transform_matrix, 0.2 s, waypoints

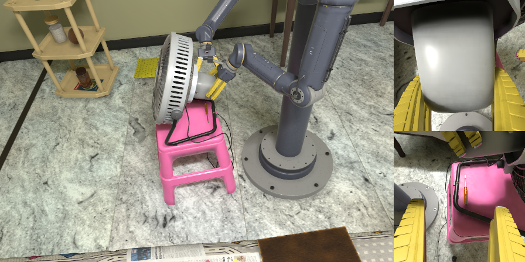R 432 -159 582, -1 77 -64, 100 1 0, 110. L 439 1 642, 67 1 -74, 1 -100 0, 99. Camera 423 1111 1589, 6 -67 -74, -100 2 -10
right matrix: -0.002 1.000 -0.007 0.432 0.640 0.007 0.768 -0.159 0.768 -0.003 -0.640 0.582; gripper: 0.110
left matrix: 0.741 0.015 0.671 0.439 0.012 -1.000 0.009 0.001 0.671 0.002 -0.742 0.642; gripper: 0.099

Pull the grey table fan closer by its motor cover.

right matrix: -0.002 1.000 -0.003 0.436 0.645 0.003 0.764 -0.135 0.764 -0.001 -0.645 0.565
left matrix: 0.746 0.008 0.666 0.414 0.008 -1.000 0.003 -0.001 0.666 0.003 -0.746 0.641; gripper: 0.089
